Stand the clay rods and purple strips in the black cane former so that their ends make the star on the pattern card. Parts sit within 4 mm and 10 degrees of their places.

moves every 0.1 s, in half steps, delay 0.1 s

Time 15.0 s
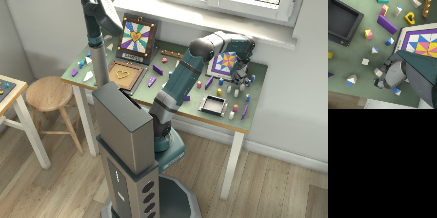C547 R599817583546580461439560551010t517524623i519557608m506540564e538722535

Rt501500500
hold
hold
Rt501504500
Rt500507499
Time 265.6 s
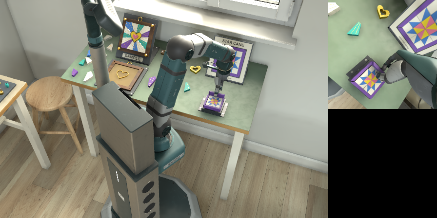C547 R564810560487582444521558579000t522544621i518561609m505540564e516702513

R500510500
R500508500
R500506500
R500504500t504504498
Rt503503499
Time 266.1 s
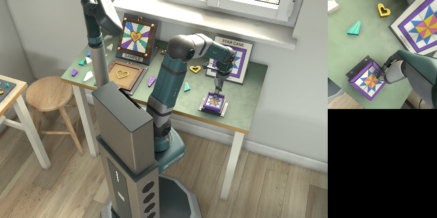C547 R564812560487582444521558579000t522543621i518561609m505540564e517703514

Rt503504499
Rt503504499
hold
Rt502504498
Rt501504498
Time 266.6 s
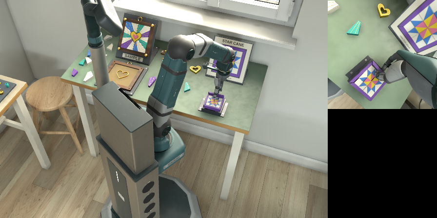C547 R564812560487582444521558579000t524543622i518560609m505540564e517703514

Rt503497500i500499500
Rt501499499i500500501
Rt500499499i500501500
Rt499499499i500500499
R500502500t499498499i500500499
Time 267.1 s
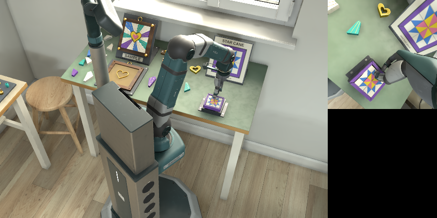C547 R564812560487581444521558579000t525541621i518560609m505540564e517703514

Rt499497500
Rt499494501
Rt498493502
Rt497495502
Rt498498501
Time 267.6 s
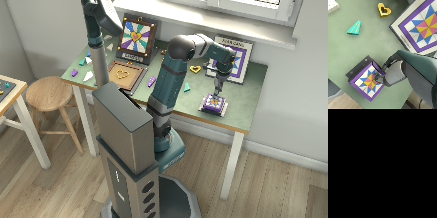C547 R564813560487582444521558579001t523534622i518560608m505540564e517703514

Rt498500500
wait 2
R500496500
R500490500
R501476502498500501500
R501464502497500503500
